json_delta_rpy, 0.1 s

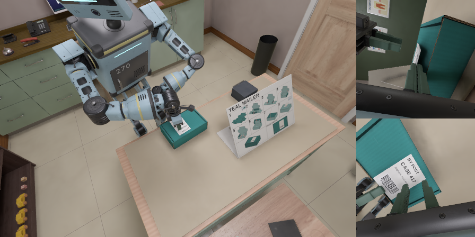R 547 -35 146, 2 7 -100, 89 -46 -2, 27. L 455 7 100, 97 -22 -14, -13 2 -99, 0. Base. Camera 995 -343 917, -50 35 -79, 67 74 -10

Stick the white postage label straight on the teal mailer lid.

{"right": {"position": {"x": 3.6, "y": 7.8, "z": -10.8}, "rotation": {"roll": -0.8, "pitch": 0.5, "yaw": 0.1}, "grip": 0.22}, "left": {"grip": 0.04}}
